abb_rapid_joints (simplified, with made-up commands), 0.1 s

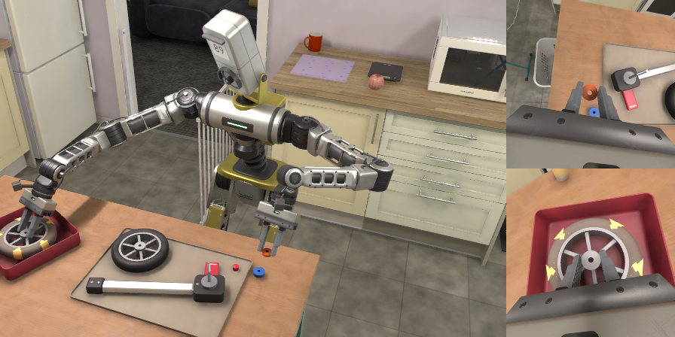R joints 61 47 -48 59 -127 58 17, 660 -459 53, 62 -12 -78, -20 -98 0, 33. L joints 86 68 -75 117 -113 75 48, 504 289 168, 59 -2 -81, -3 -100 0, 28. Torso joints 401. Base. Camera 1440 645 1118, -76 -33 -56, -42 91 4
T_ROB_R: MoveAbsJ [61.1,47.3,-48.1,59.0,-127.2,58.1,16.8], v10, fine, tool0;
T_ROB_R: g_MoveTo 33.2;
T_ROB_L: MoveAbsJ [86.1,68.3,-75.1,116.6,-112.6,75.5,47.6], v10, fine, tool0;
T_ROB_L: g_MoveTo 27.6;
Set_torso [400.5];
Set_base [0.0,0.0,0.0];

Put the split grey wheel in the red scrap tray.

T_ROB_R: MoveAbsJ [60.3,46.9,-48.2,58.1,-127.3,56.8,16.7], v80, fine, tool0;
T_ROB_R: g_MoveTo 0.0;
T_ROB_L: g_MoveTo 17.8;
